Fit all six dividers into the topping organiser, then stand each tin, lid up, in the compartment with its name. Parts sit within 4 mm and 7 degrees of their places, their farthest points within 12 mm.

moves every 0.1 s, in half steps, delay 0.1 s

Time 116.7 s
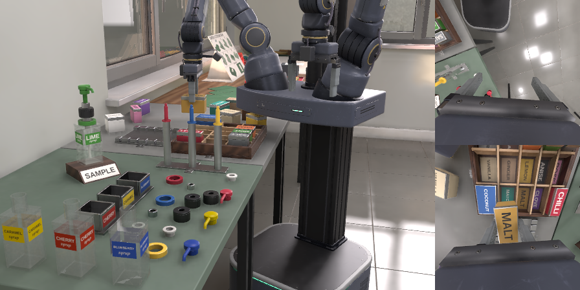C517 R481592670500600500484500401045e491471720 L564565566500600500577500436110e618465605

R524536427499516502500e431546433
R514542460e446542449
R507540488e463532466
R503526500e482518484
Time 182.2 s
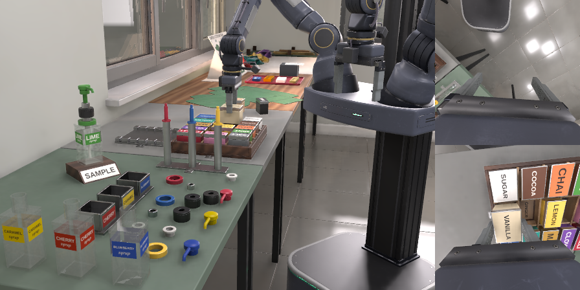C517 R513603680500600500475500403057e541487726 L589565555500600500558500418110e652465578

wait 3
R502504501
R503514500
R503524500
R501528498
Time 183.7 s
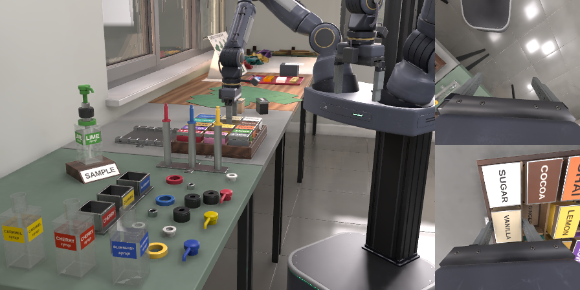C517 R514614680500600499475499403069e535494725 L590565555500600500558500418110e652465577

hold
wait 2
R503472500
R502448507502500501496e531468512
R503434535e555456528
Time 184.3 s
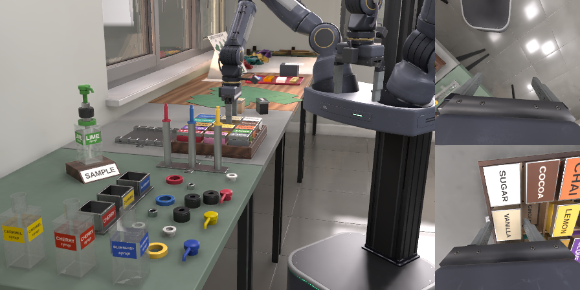C517 R513611681500600500475500403069e536493725 L589565555500600500558500418110e652465577

R507440572500502500500
R509458609
R510482630500504500500
R511496638
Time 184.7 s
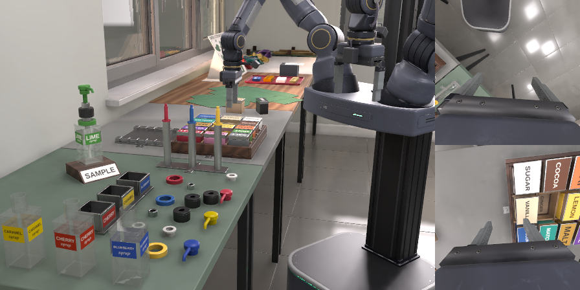C517 R515601697500600499474499404069e550483732 L590565555500600500558500418110e652465578

R510498643501504498500e555488541
R510498645e550496540
R510500645502504501500e544502537
R511500641502504501500e538506535
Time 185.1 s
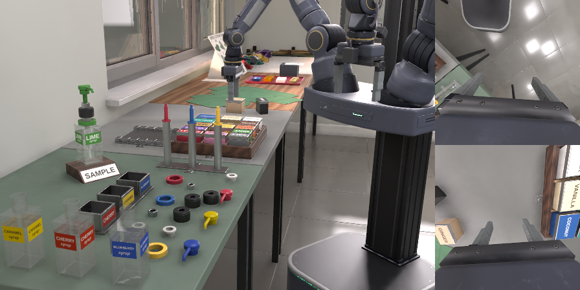C517 R516601726500600499471499404065e561480740 L589565555500600500558500418110e652465577

R510498645e535512540
R509498640501502498500e529520541
R512500637503504500500e526526541
R510504623
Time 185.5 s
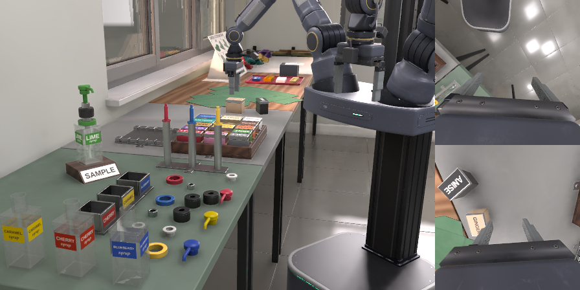C517 R518601756501600500469500405065e569483748 L589565555500600500558500418110e652465577

R508508603
R506518573500500500500
R504524547
R502518520
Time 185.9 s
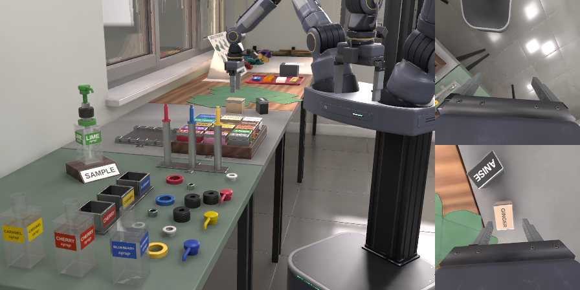C517 R519604775500600499468500405065e572489756 L589565555500600500558500418110e652465577

hold
R501500498
hold
hold
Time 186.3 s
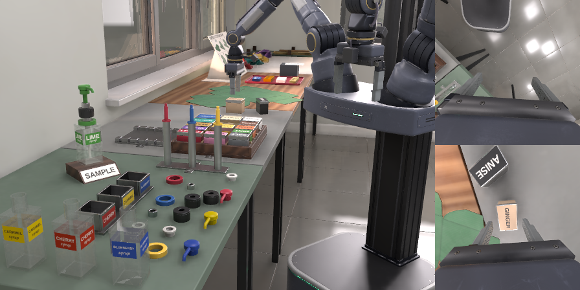C517 R519606776500600500468500405065e572492758 L589565555500600500558500418110e652465577

R503498500
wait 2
R503516500
R503532500
R503538500
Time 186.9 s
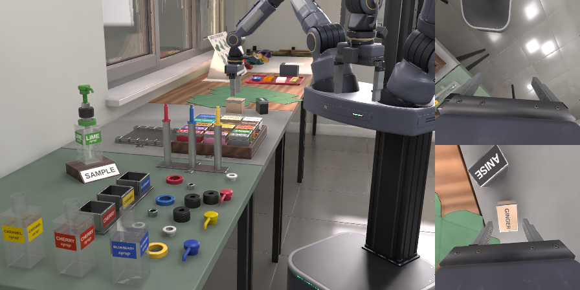C517 R520608776500600500468500405065e571492758 L589565555500600500558500418110e652465577

R500530500
R501518498
hold
R503498500
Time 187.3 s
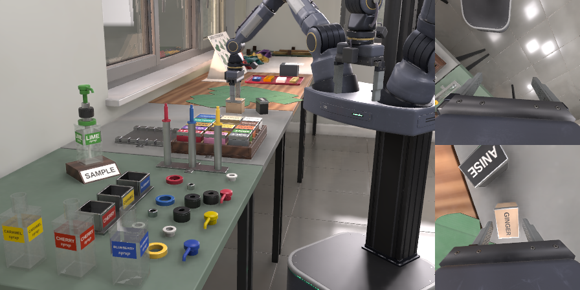C517 R519613776500600500468500405065e569496760 L589565555500600500558500418110e652465577

R503498500500502500480
hold
R500500500
hold
hold
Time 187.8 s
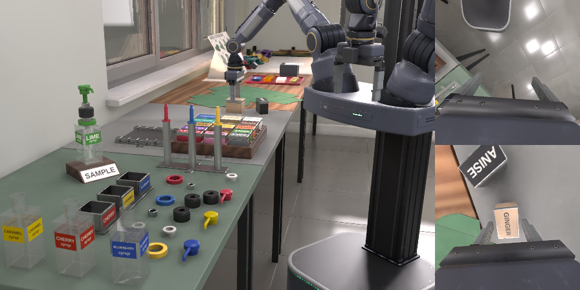C517 R519614776501600500467500406055e569496760 L589565555500600500558500418110e652465577

R503498500
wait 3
R503476500
R503450500
R501418498e527452475
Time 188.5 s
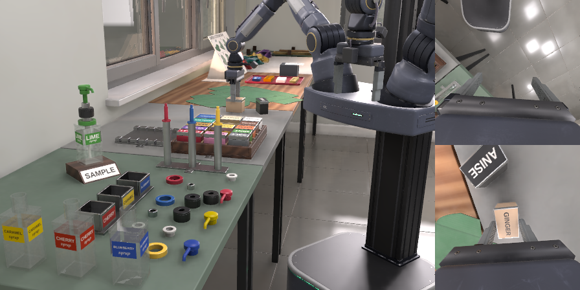C517 R519611777501600500467500406051e569496760 L589565555500600500558500418110e652465577

R500406490
R498404460500498500500
R495422422
R493448390500498500500
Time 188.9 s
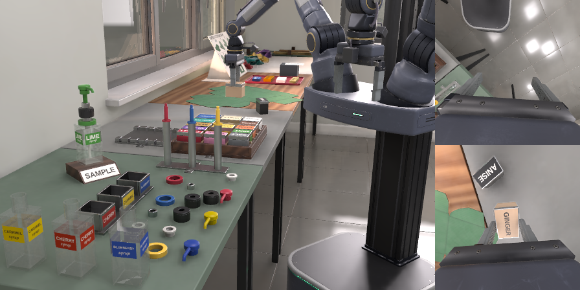C517 R519593771500600500467500405051e574485752 L589565555500600500558500418110e652465577

R491476376500498500500
R490494370e489476463
R490498367499496502500
R491498366
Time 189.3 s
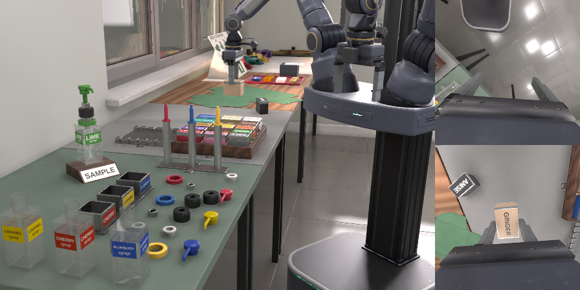C517 R517589746500600501469501405051e573475741 L589565555500600500558500418110e652465577

R490496367500496500500
R490498367
R490498370498498499500
R490498370497498500500e456518491
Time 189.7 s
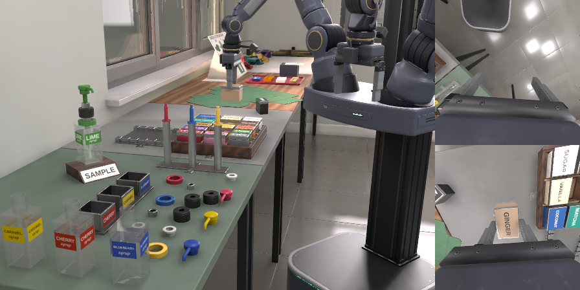C517 R514589718501600501471501404051e567474735 L589565555500600500558500418110e652464577

R490498370497496500500e449524490
R490498367e440528483
R490498370499498502500e431530474
R490500370500498500500
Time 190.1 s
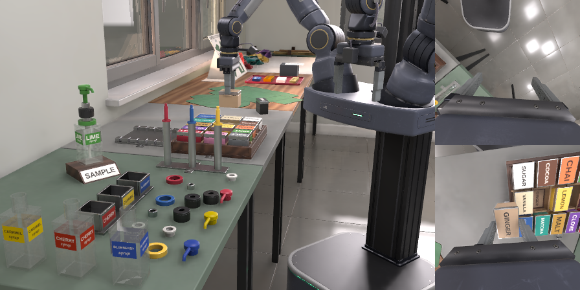C517 R512589691501600500473500404051e557478733 L589565555500600500558500418110e652465577

R491508379
R494524401
R496538428
R500542462499498502500
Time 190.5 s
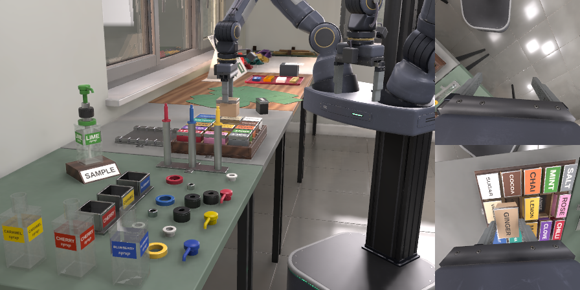C517 R510593669501600501474501403051e541486724 L589565555500600500558500418110e652464577

R501540486
R503524500
R500508503
hold
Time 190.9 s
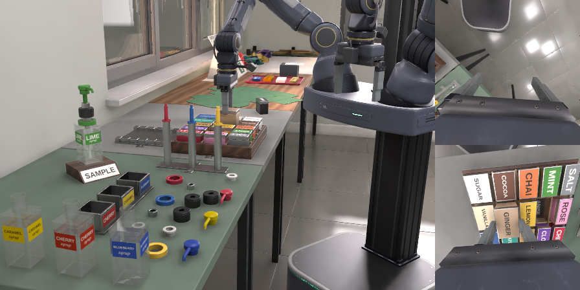C517 R510600665500600500475500403051e535491720 L589565555500600500558500418110e652464577

R502498501
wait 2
R502506501500502500500e493512505
R500514500e488518503
R500528500e484522498
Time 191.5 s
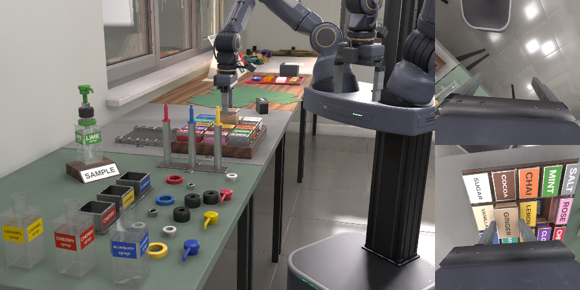C517 R509600665500600500474500403051e534492721 L590565555500600500558500418110e652464577

R502536501
R503534500
R503524500500500500513
R503512500
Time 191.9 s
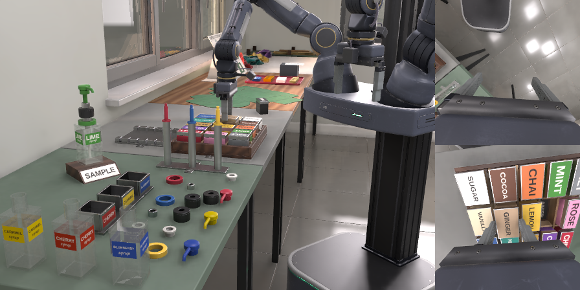C517 R509607665501600500474500404051e531496720 L589565555500600500558500418110e652465578

R502504501
hold
R502498501
hold
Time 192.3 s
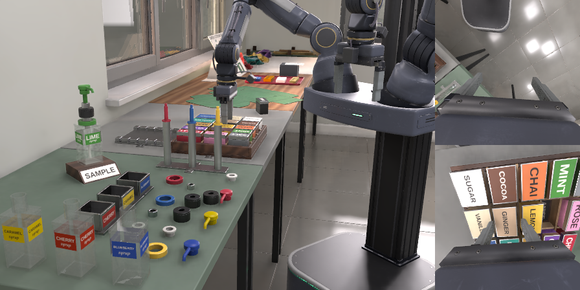C517 R509609665501600500474500403064e530497719 L589565555500600500558500418110e652465578

hold
hold
R505476509500502500489
R510456526500504500500
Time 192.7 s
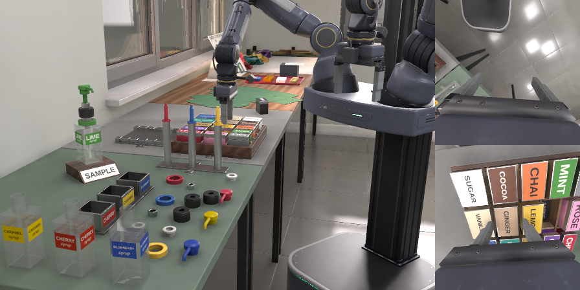C517 R509609666501600500474501404064e530497719 L589565555500600500558500418110e652465578

R523454559499512502500
R535468588500520500500
R544482616500528500500e578450554
R548492627500534500500e580454550
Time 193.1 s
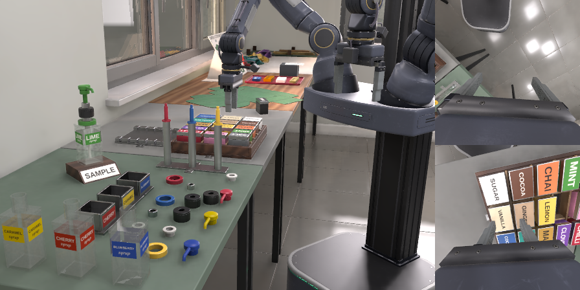C517 R514601679500600500464500407053e540488726 L590565555500600500558500418110e652465578

R548498632500540500500
R549500635500546500500
R548500632500548500500
R552498635501550498500
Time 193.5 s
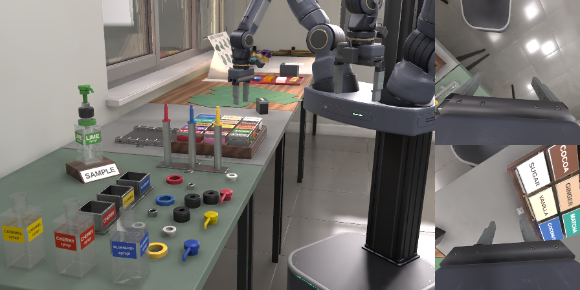C517 R524601706500600500438500421053e557478734 L590565555500600500558500418110e652464577

R550498636501550498500
R550498636500548500500
R550498636502548501500e548492517
R550498634502544501500
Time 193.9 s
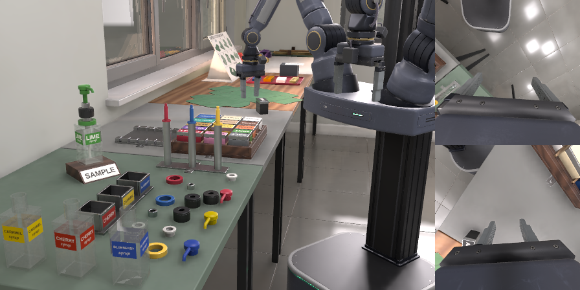C517 R534601734500600499415500448053e570473735 L589565555500600500558500418110e652465577

R552500635500542500500
R548500630500536500500
R544504619501530498500e507514523
R537510595501520498500e495516519
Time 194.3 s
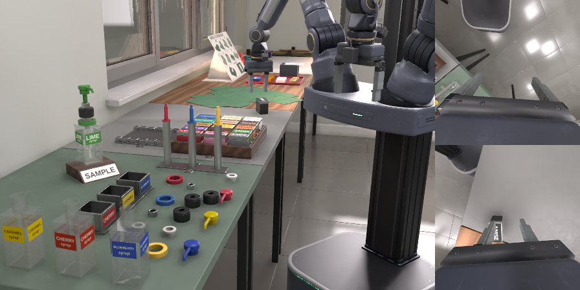C517 R544601761500600499403499474053e577474741 L590565555500600500558500418110e652465577

R526518567503512500500e491520521
R518522542e494520523
R508518519e495514516
R502508507500500500500e497506508
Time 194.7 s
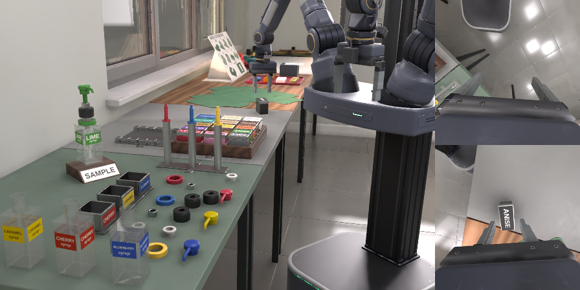C517 R548605774500600500402500482053e576478746 L589565555500600500558500418110e652465577

hold
hold
hold
R501516498
R503534500
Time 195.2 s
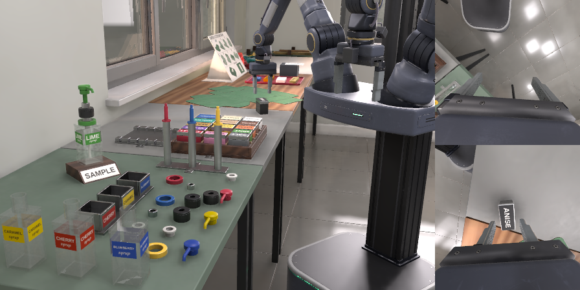C517 R548606774500600500402500482053e576479747 L589565555500600500558500418110e652465577

R503540500
R503532500
R501516498
hold
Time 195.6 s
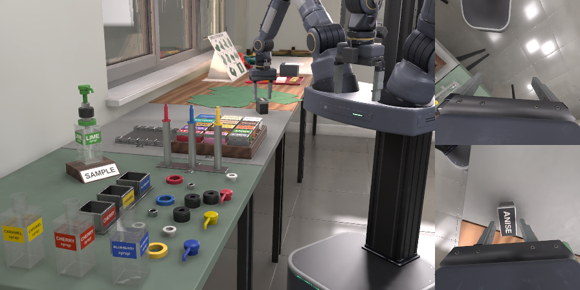C517 R549613774500600500402500482053e574483751 L589565555500600500558500418110e652465577

R503498500
R503500500500500500480
hold
hold
hold
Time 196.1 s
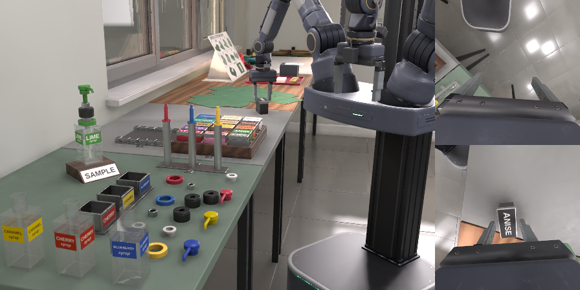C517 R549614774500600500402500482047e573484751 L589565555500600500558500418110e652465577

hold
hold
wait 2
R501476498
R501450498
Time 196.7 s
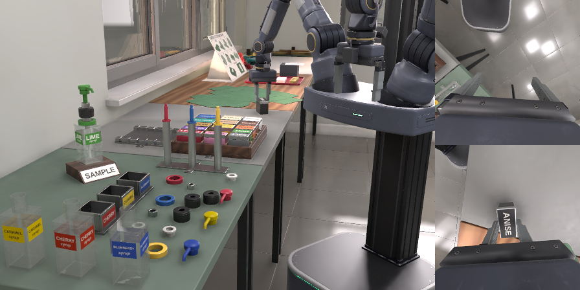C517 R549613774500600500402500482038e573484751 L589565555500600500558500418110e652465577

R501420498
R499406492
R488408460500492500500
R475422422500484500500
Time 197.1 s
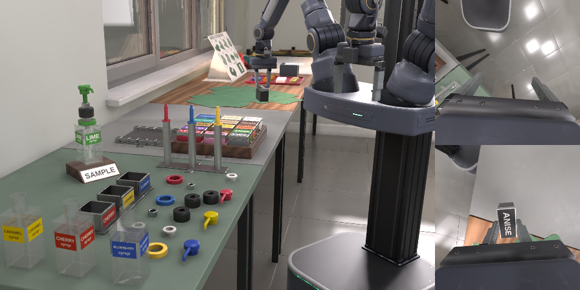C517 R548597773500600500402500481038e577475742 L590565555500600500558500418110e652465577

R465452393500478500500
R462480381500476500500
R458496373499472502500
R458498373499470502500
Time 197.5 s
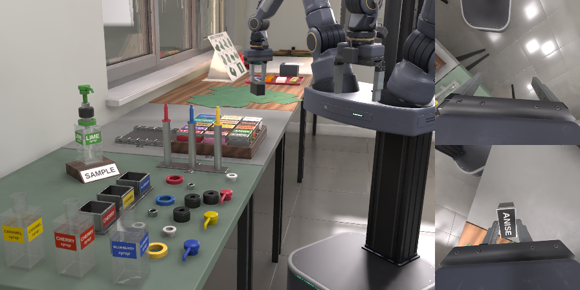C517 R541589751500600501406500466038e578466727 L589565555500600500558500418110e652465577

R458498373497468500500
R456498371498466499500
R458500373500464500500
R458500375499464502500
